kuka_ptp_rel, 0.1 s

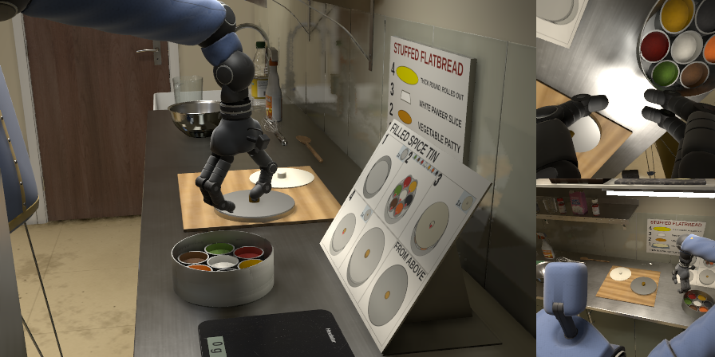R joints 127 32 -120 106 -70 27 -66, 755 -155 112, 1 5 -100, -68 -73 -4, 52, tips 0 -37 161, 15 36 163, -15 37 163. Torso joints 583. Base. Camera 983 -1383 560, -13 94 -30, 99 13 -1

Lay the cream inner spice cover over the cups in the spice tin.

PTP_REL {A1 -1.33, A2 -0.73, A3 1.87, A4 -0.14, A5 0.66, A6 -0.63, A7 6.86}
GRIP(51.7)
